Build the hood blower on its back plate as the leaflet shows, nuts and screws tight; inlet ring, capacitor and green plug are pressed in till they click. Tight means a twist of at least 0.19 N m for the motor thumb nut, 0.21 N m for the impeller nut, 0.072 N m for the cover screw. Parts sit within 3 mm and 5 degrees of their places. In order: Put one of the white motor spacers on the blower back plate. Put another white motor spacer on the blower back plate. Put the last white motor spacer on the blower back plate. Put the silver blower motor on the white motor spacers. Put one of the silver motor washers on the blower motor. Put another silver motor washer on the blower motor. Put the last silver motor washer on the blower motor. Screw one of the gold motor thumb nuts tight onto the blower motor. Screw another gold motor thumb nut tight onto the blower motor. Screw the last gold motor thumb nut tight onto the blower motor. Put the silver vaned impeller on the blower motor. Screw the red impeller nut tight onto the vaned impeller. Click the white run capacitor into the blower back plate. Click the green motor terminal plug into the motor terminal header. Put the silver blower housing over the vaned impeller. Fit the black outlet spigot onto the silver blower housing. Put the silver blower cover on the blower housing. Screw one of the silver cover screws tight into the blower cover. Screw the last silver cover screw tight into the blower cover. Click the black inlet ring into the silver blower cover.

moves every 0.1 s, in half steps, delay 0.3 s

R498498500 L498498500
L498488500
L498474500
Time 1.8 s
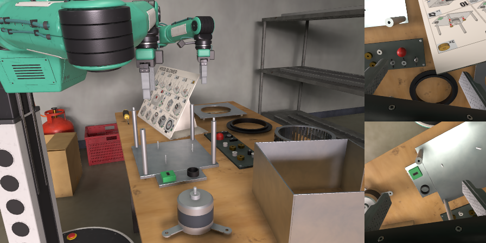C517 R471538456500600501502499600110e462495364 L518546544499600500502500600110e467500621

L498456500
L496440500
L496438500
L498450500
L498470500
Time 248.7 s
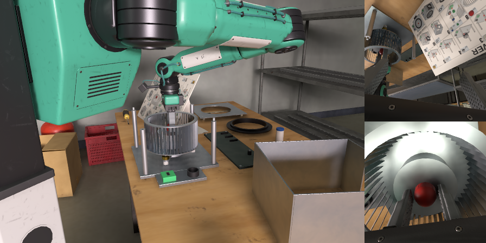C517 R484578488499600501475499597039e561496442 L437512571556580476557484581110e328497543

R500498498500388500500
R500498496500388500500
R500498496500388498500e493474512
R500498498500388498500
R500500498498388498500
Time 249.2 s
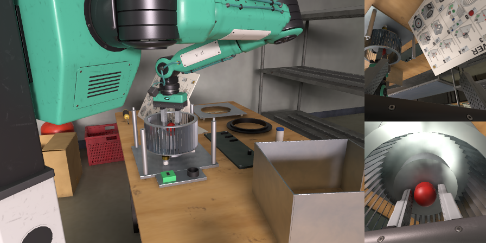C517 R484578488499600501404499529039e560490444 L437512571556580476557484581110e328497543

R500498498498396500500
R500498496500434500500
hold
R502498498500496500500
hold
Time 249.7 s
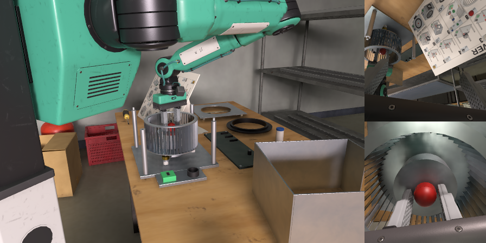C517 R484578488499600500421500438039e558484446 L437512571556580476557484581110e328497543

hold
R500498498502500500492
R498498496
R498500496
R500500498500500500492
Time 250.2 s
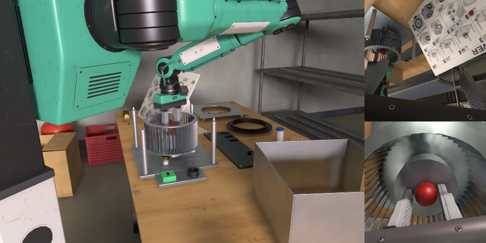C517 R484578488499600501424500434039e558484446 L437512571556580476557484581110e328497543

hold
R500500498500500500492
R500500498500508500500
R500500498500546500500
R500500498500588500500e502514498
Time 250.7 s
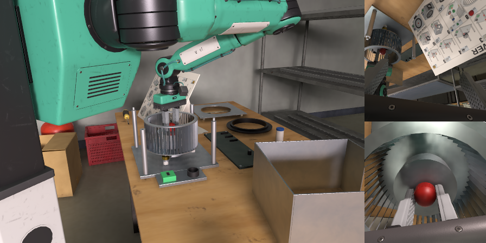C517 R484578488499600501425500434031e558484446 L437512571556580476557484581110e328497543

R500500498500608500500
R500500498500612502500
R500500496500612502500
R500500496502610502500e505520492
R500500496502612502500
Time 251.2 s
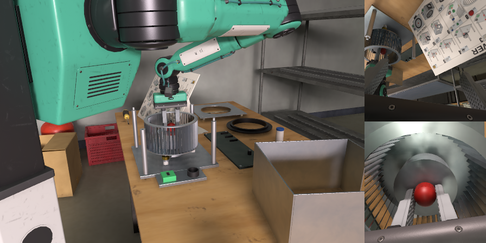C517 R484578488500600501400500491031e559486446 L437512571556580476557484581110e328497543

R500500498502614502500
R500500498502612502500
R500500498502612502500
R500500496502612502500
R500500496502610502500e503526490
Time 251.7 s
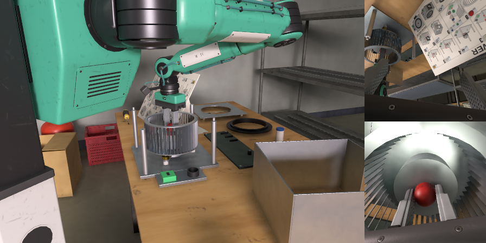C517 R484578488500600501440500580031e560492444 L437512571556580476557484581110e328497543

R500500496502612500500
R500500496502614500500
R500500496502612500500
R500498496502612500500e501526492
R500498496502612500500
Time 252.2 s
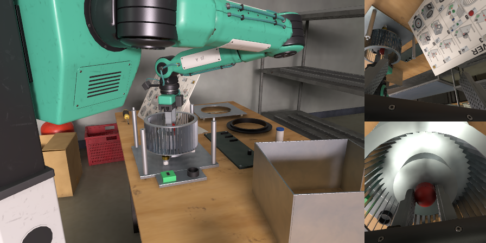C517 R484578488500600500537500593031e561499441 L437512571556580476557484581110e328497543

R500498496502612500500
R500498496502612500500
R500498496502612500500e497528492
R500498496500612500500
R500498496500612500500
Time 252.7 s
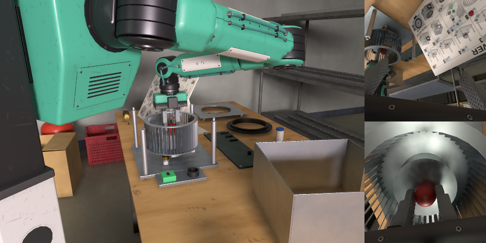C517 R484578488499600501599501517031e562507438 L437512571556580476557484581110e328497543

R500498496500612500500
R500498496500612500500
R500498496500612500500e495530492
R500498496500612500500
R498498496502612500500
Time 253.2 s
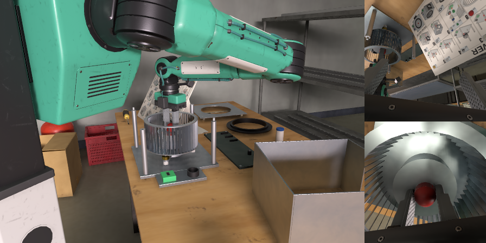C517 R484578488500600501565501424031e561515435 L437512571556580476557484581110e328497543

R498498496502604500500
R498498496502566500500
hold
hold
hold
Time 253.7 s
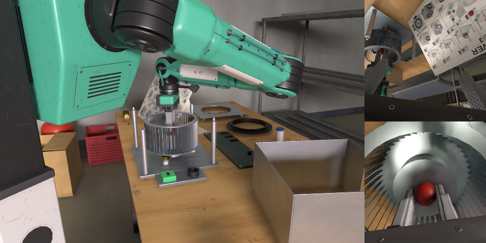C517 R484578489500600501474501403031e559524433 L437512571556580476557484581110e328497543

R500498496500500500510
R500498496500500500508
hold
hold
R500500498502474500500
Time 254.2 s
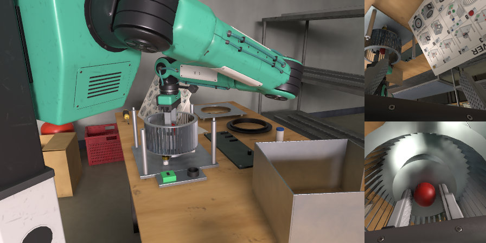C517 R484578488500600500470500405039e559526432 L437512571556580476557484581110e328497543

R500500498500432500500e507472509
R500498498500400500500
R500496498500388500500
R500498496500388500500
R500498496500390500500e505462514
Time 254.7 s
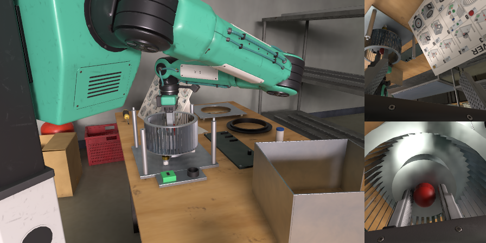C517 R484578488500600501501501400039e559523433 L437512571556580476557484581110e328497543

R498498498500388500500
R500498500500388500500
R500498498500388500500
R500498496500388500500
R500498498500390500500e501466512
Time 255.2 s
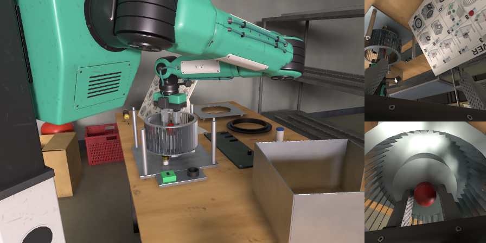C517 R484578488500600501586501450039e561514436 L437512571556580476557484581110e328497543

R502498498500388500500
R502498498500388500500
R500498496500388500500
R500498496500390500500
R500496498500390500500e497468512
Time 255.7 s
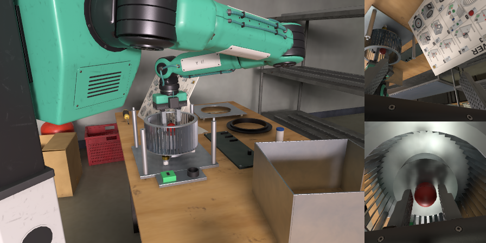C517 R484578488500600501588500548039e562505439 L437512571556580476557484581110e328497543

R500498498500388500500
R500498498500388500500
R500498498500388498500
R500498498500388498500
R500498498500388500500e493472512
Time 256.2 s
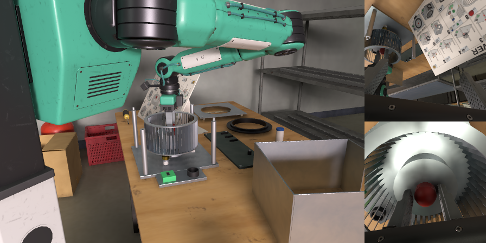C517 R484578488499600501506499600039e561498441 L437512571556580476557484581110e328497543

R500498496498388500500
R500498496500388500500
R500498498500390500500
R500498498500388498500
R500498498500388498500e493478512
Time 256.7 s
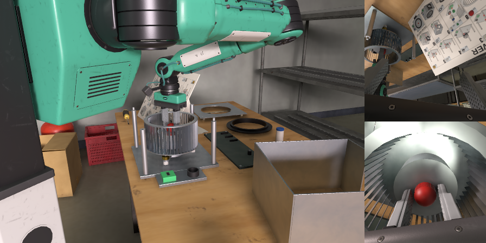C517 R484578488500600501418499557039e560491444 L437512571556580476557484581110e328497543

R500500496500388500500
R502498498500388500500
R500498498500412498500
R500498498500456498500
hold
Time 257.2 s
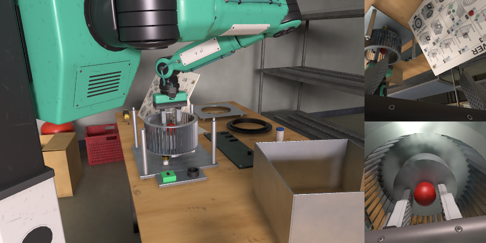C517 R484578488499600501409500459039e559486446 L437512571556580476557484581110e328497543

hold
R500498496500502500492
hold
R500498498500500500492
hold
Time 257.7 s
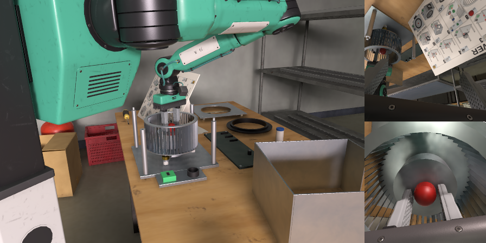C517 R484578488500600501425500434039e558484447 L437512571556580476557484581110e328497543

R500498498500508500500e498498502
R500498498500546500492e498504502
R500498498500586502500
R500498496502608502500
R500498496502612500500
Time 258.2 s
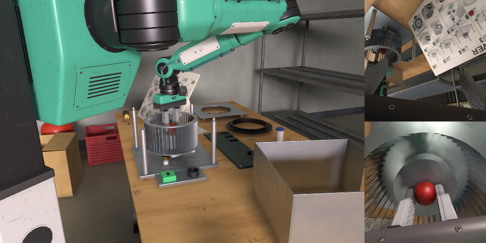C517 R484578488500600501421500439031e558484447 L437512571556580476557484581110e328497543

R500498496500612502500
R500498496500612502500e505522492
R500498496502612502500
R500498496502612502500
R500498496502612502500
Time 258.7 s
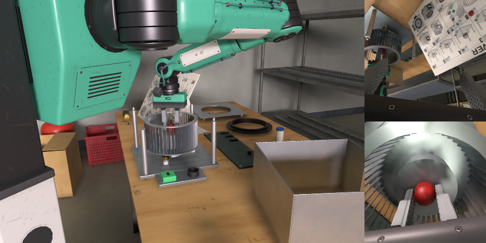C517 R484578488500600501405500531031e560489445 L437512571556580476557484581110e328497543

R498498496502612502500e505520492
R498498496502612502500
R498498496502612502500
R498498496502612502500
R498498496502612500500
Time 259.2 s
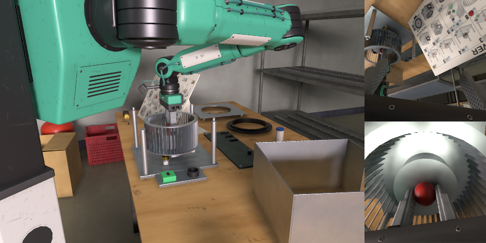C517 R484578488500600501477499597031e561494443 L437512571556580476557484581110e328497543

R500498496502612500500
R500498496502612500500e503524490
R500498496502612500500
R500498496502612500500
R500498496502612500500
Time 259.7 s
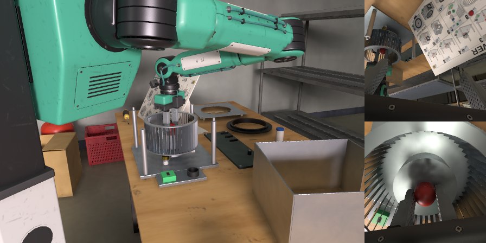C517 R484578488500600501571500571031e562502440 L437512571556580476557484581110e328497543

R500498496502612500500
R500498496500612500500e497530492
R500498496500612500500
R500498496500612502500
R500498496502612502500
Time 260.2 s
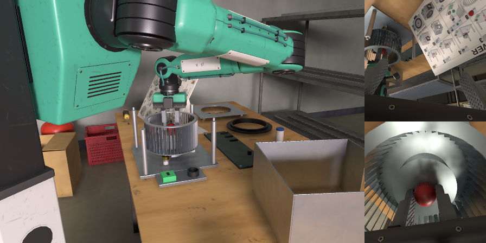C517 R484578488500600501597500476031e562510437 L437512571556580476557484581110e328497543

R500498496502612500500e495530490
R500498496500612500500
R500498496500612500500
R500498496502604500500
R500498496502566500500
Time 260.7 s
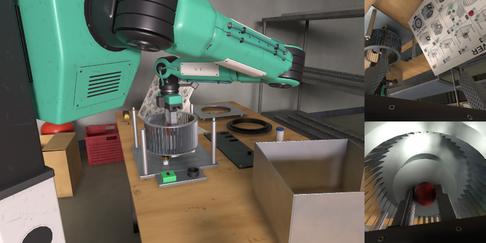C517 R484578489500600501530501405031e561518435 L437512571556580476557484581110e328497543

R500498496500526500500
hold
hold
R500498496500498500510
R500498496500498500508
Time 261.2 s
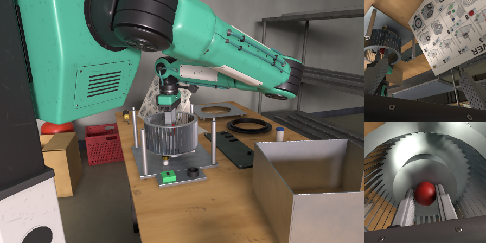C517 R484578489500600501470501405031e559525432 L437512571556580476557484581110e328497543

hold
hold
R500500498500492500500
R500500498500454500500e505480508
R500498498500414500500
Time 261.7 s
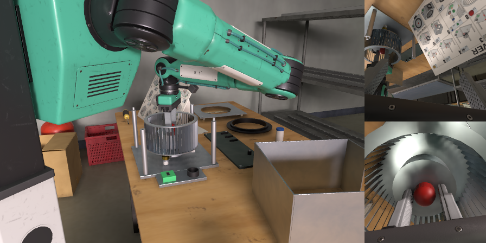C517 R484578488500600501471501404039e559525432 L437512571556580476557484581110e328497543

R500496498500394500500
R500498496500388500500
R500498496500388500500e507462513
R500498498500388500500
R500498498500388500500
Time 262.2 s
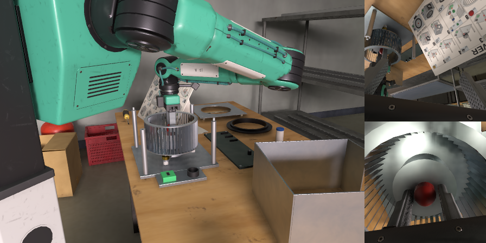C517 R484578488500600501532501405039e560520434 L437512571556580476557484581110e328497543

R500498498500388500500
R500498498500388500500e503466510
R500498498500388500500
R500498496500388500500
R500498496500390500500
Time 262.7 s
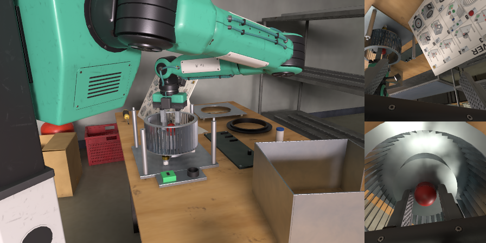C517 R484578488500600501598500478039e561511437 L437512571556580476557484581110e328497543

R500498498500388500500e499466512
R500498498500388500500
R500496498500388500500
R500498496500388500500
R500498498500388498500
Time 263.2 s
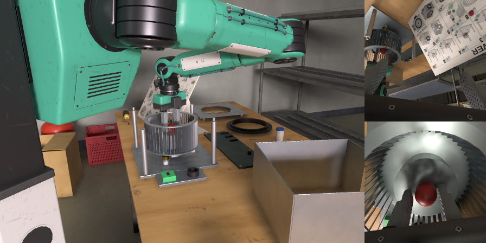C517 R484578488499600501570500572039e562503440 L437512571556580476557484581110e328497543

R500498498500388498500
R500498498500390500500e493472512
R500500496498390500500
R502498498500388500500
R500498498500388500500
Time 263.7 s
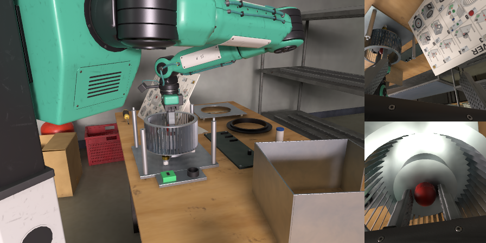C517 R483578488500600501475499597039e561496442 L437512571556580476557484581110e328497543

R500496498500388498500
R500498496500388498500
R500498498500388500500e493476512
R500498498500388500500
R502498498500388498500
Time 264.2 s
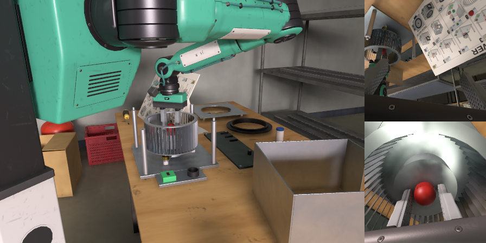C517 R484578488500600501404499529039e560489445 L437512571556580476557484581110e328497543

R500498496500396498500
R500500496500434500500
hold
R500498498500496500500
R500498498
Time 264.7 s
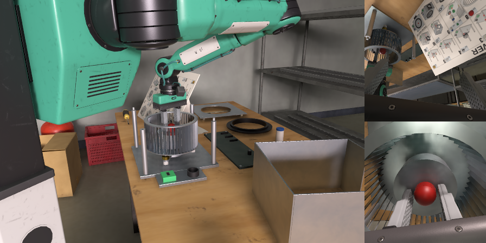C517 R484578488499600501422500438039e558484446 L437512571556580476557484581110e328497543

hold
R500498498500500500492
hold
hold
R500498496500502500492
hold
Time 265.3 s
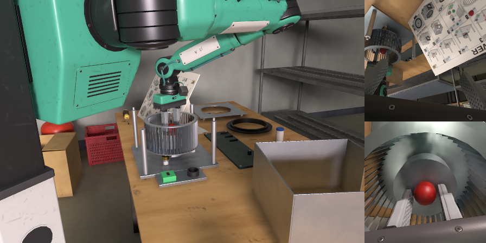C517 R484578488499600501425500434039e558483447 L437512571556580476557484581110e328497543

R500498496500500500492
R500498496500506500500
R500498496500544500500
R500498496500588500500e504512496
R500498496500608500500
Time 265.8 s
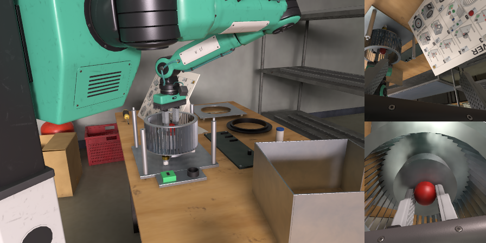C517 R484578488499600501425500434031e558483447 L437512571556580476557484581110e328497543

R500498496500612500500
R500498496502612500500
R500498496502610500500e507518492
R500498496500612502500
R500498496500612502500
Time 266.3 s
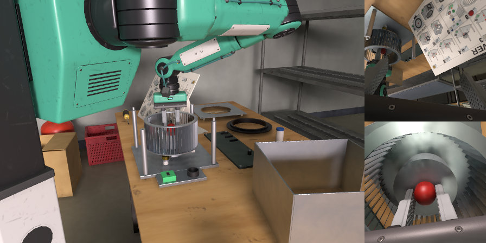C517 R484578488500600501400500501031e559487445 L437512571556580476557484581110e328496543

R498498496502612502500
R498498496502612502500
R498498496502612502500
R498498496502612502500e503522492
R498498496502612500500
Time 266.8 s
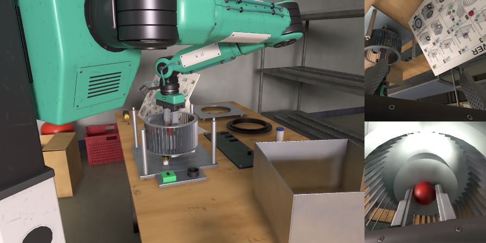C517 R484578488500600500449500586031e561493443 L437512571556580476557484581110e328497543

R498498496502612500500
R498498498502612502500
R498498498502612502500
R498498498502612500500
R498498498502610500500e501524492
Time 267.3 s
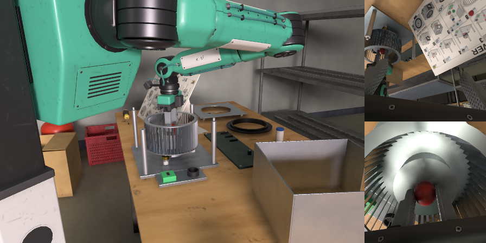C517 R484578488500600500546500589031e561500441 L437512571556580476557484581110e328497543

R500498498502610500500
R500498498502612500500
R500498496502614500500
R500498496502612500500
R500498496500612500500e497528492
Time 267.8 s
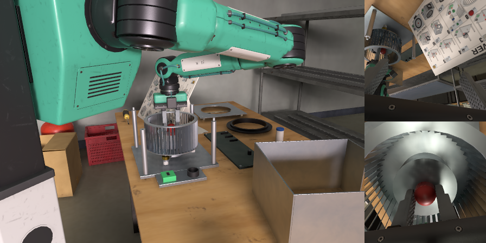C517 R484578488499600501600501507031e562507438 L437512571556580476557484581110e328497543

R500498496500612502500
R500498496500612502500
R500498496502612500500
R500498496502612500500
R500498496500604500500e493532489
